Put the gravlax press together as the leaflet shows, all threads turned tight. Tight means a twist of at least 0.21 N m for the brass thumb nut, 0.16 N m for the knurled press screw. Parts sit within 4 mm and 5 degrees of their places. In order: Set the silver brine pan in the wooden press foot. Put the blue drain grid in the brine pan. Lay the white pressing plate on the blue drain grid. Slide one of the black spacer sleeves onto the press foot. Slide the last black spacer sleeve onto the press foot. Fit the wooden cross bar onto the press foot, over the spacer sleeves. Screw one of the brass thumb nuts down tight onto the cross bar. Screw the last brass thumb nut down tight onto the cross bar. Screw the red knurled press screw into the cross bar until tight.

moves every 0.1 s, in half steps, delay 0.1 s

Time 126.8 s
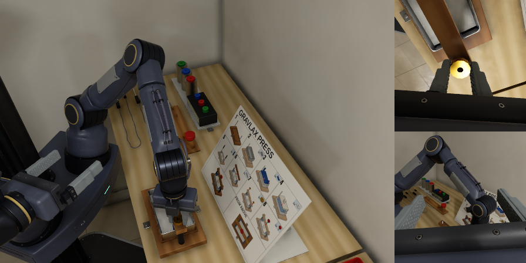C542 R433623372549507587586481452110e341601365 L475715396500600500598500481029e456622464

L500508502
L498508502
L498508502
L498498502
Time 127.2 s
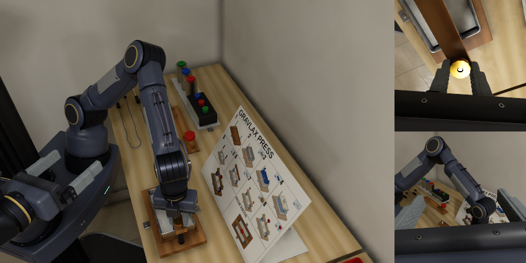C542 R433623372549507587586481452110e341601365 L475716396500600500598500481029e456623464

hold
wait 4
L498498502500526500500
L498498504502554502500
L498498504502582502500
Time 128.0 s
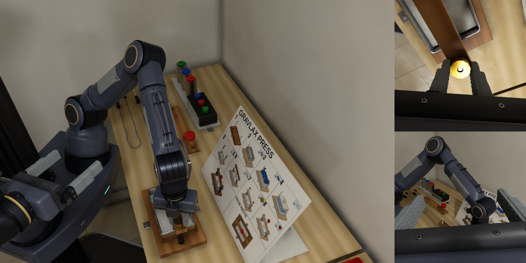C542 R433623372549507587586481452110e341601365 L475716396500600500598500479029e457623464

L498498504500598502500e524522513
L498498504500608502500
L498498504500612502500
L498498502500612502500e523526511
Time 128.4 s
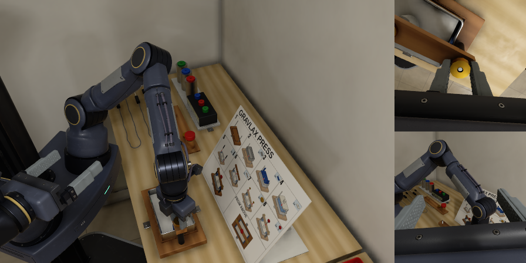C542 R433623372550507587586481452110e341601365 L475716396500600500559500420029e461627466

L498498502500610500500
L498498502500612502500
L498498502500608502500e521526510
L498498502500582500500
